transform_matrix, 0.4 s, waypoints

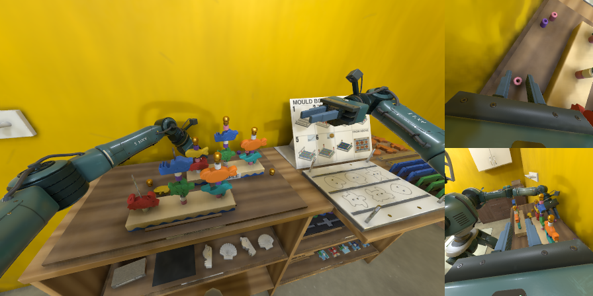R 510 -271 272, -14 98 -15, 99 15 0, 27. L 672 55 45, 31 -54 -78, -87 -50 0, 31. Base. Camera 119 -5 412, 86 -4 -52, -5 -100 0
right matrix: -0.024 0.989 -0.144 0.510 0.151 0.146 0.978 -0.271 0.988 0.002 -0.153 0.272; gripper: 0.027
left matrix: 0.390 -0.867 0.310 0.672 -0.680 -0.498 -0.538 0.055 0.621 -0.001 -0.784 0.045; gripper: 0.031
base: 0.000 0.000 0.000

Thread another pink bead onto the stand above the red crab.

right matrix: -0.024 0.989 -0.144 0.510 0.151 0.146 0.978 -0.271 0.988 0.002 -0.152 0.272
left matrix: 0.389 -0.867 0.310 0.672 -0.680 -0.498 -0.539 0.055 0.622 -0.002 -0.783 0.030
